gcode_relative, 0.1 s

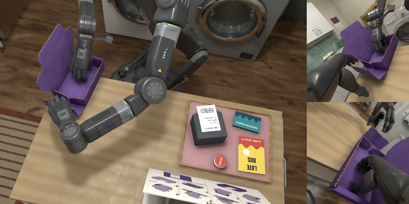R 360 140 838, -1 0 -100, 67 75 -1, 41, tips 15 20 124, 21 76 126, 4 75 125, -12 75 122, -28 77 109. L 497 341 926, 2 -43 -90, -10 90 -43, 94, tips 15 8 124, 21 -101 125, 4 -101 125, -13 -102 121, -28 -101 104. Base. Camera 463 942 1988, -24 -42 -87, -91 41 5

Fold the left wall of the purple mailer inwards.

T1 G91 G1 X0.0 Y0.0 Z0.0 A0.0 B0.0 C0.0 S26.0
T2 G91 G1 X2.0 Y-12.6 Z1.9 A-3.7 B-0.7 C-1.1 S93.9
